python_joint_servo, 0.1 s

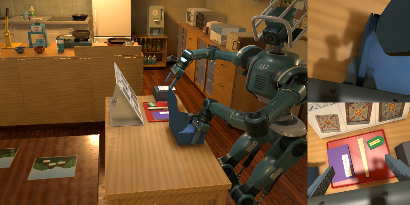R joints 73 71 -69 116 -114 75 45, 500 -323 261, 51 0 -86, 1 -100 0, 110. L joints 71 34 -92 110 -129 80 82, 457 100 106, 34 0 -94, 2 -100 1, 9. Torso joints 354. Base. Camera 864 1282 847, -15 -90 -40, -99 16 3
right.servo_j([1.283, 1.238, -1.199, 2.029, -1.987, 1.314, 0.788])
right.gripper.move(0.110)
left.servo_j([1.243, 0.594, -1.611, 1.923, -2.249, 1.393, 1.425])
left.gripper.move(0.009)
torso.move(0.354)
base.move(0.000, 0.000, 0.000)

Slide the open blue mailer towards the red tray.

right.servo_j([1.279, 1.205, -1.206, 2.012, -1.993, 1.328, 0.796])
left.servo_j([1.241, 0.605, -1.611, 1.923, -2.250, 1.384, 1.417])
left.gripper.move(0.008)
